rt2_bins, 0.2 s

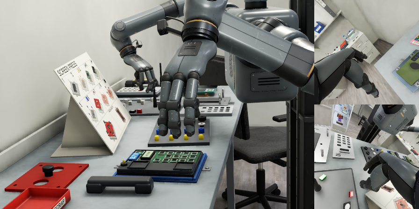R 402 -402 112, -4 -4 -100, -66 75 0, 33, tips 17 22 123, 26 71 125, 6 71 124, -13 40 66. L 283 597 248, -1 2 -100, -39 -92 -1, 96, tips 17 13 122, 29 -106 123, 6 -107 125, -18 -107 121. Base. Camera 297 1381 460, 4 -97 -23, -100 -2 -6

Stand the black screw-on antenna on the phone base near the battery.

0 128 86 126 131 126 90 165 128 128 128 128 129 128 128 128 128 128 128 129 128 128 128 128 128 128 0 128 128 128 128 128 128 128 128 128 128 128 128 128 128 128
